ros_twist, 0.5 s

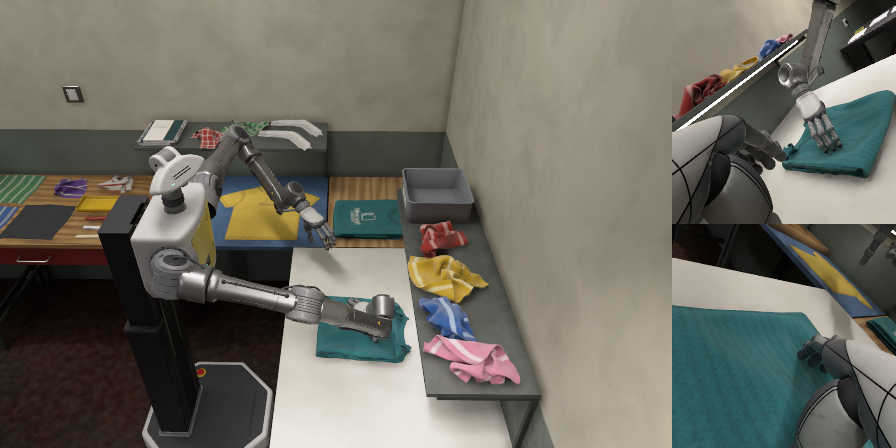R 642 5 13, 0 0 -100, -53 85 0, 104, tips 6 -39 115, 25 143 112, 7 143 112, -12 143 108. L 482 307 173, 25 -24 -94, -67 66 -34, 99, tips 9 7 134, 25 -108 135, 7 -109 135, -11 -109 132. Base. Camera 568 -1290 1485, -1 80 -61, 100 1 0

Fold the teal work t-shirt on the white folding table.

right_twist: {linear: {x: 0.000, y: -0.001, z: -0.022}, angular: {x: 0.00, y: 0.00, z: 0.00}}
right_gripper: {position: 0.104}
right_thumb: {thumb_x: 0.000, thumb_y: 0.000, thumb_z: 0.000}
right_index: {index_x: 0.000, index_y: 0.000, index_z: 0.000}
right_middle: {middle_x: 0.000, middle_y: 0.000, middle_z: 0.000}
right_ring: {ring_x: 0.000, ring_y: 0.000, ring_z: 0.000}
left_twist: {linear: {x: 0.000, y: 0.000, z: 0.000}, angular: {x: 0.00, y: 0.00, z: 0.00}}
left_gripper: {position: 0.098}
left_thumb: {thumb_x: 0.000, thumb_y: 0.000, thumb_z: 0.000}
left_index: {index_x: 0.000, index_y: 0.000, index_z: 0.000}
left_middle: {middle_x: 0.000, middle_y: 0.000, middle_z: 0.000}
left_ring: {ring_x: 0.000, ring_y: 0.000, ring_z: 0.000}
cmd_vel: {linear: {x: 0.000, y: 0.000}, angular: {z: 0.000}}
